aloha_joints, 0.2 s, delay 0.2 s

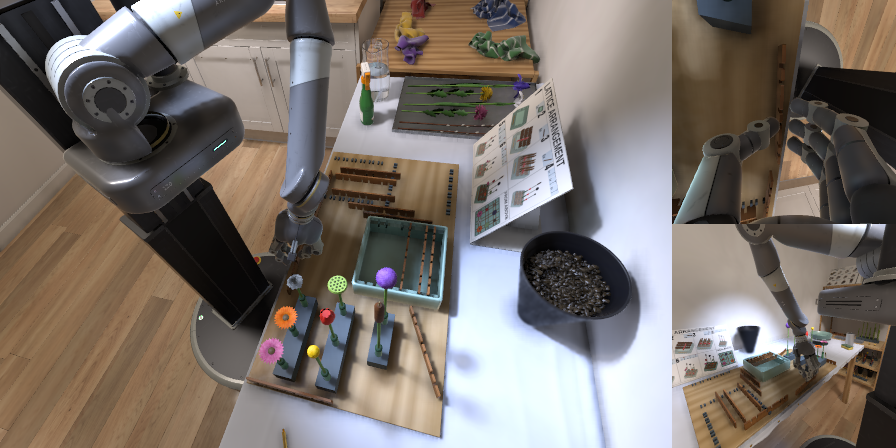R joints -76 75 -37 134 86 52 90, 248 118 72, -23 -12 -97, -86 -44 26, 11, tips 0 -18 176, 30 16 178, 0 16 178, -30 16 178. Torso joints 927. Base. Camera 682 -148 835, -42 42 -80, 79 60 -10
[-1.328, 1.309, -0.643, 2.346, 1.502, 0.902, 1.579, 0.07, 0.000, -0.018, 0.176, 0.030, 0.016, 0.178, 0.000, 0.016, 0.178, -0.030, 0.016, 0.178, 0.927, 0.000, 0.000, 0.000]

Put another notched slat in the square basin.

[-1.323, 1.327, -0.632, 2.331, 1.519, 0.899, 1.572, 0.07, 0.000, -0.018, 0.176, 0.030, 0.016, 0.178, 0.000, 0.017, 0.178, -0.030, 0.016, 0.178, 0.926, 0.000, 0.000, 0.000]
